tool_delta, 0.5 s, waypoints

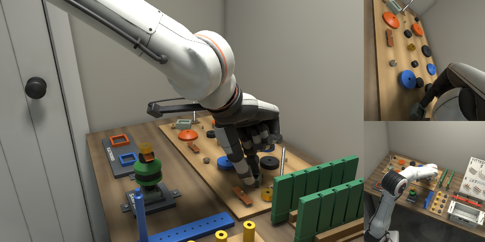R 128 339 529, 28 95 -12, 42 -1 91, 10, tips 21 45 176, 22 89 178, 9 63 90, -14 59 80, -31 58 73. Camera 1228, -2 38 93, 100 5 0

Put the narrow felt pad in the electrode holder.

R497500472500500501490t501509498i501492498m500501499r500502499l500500499
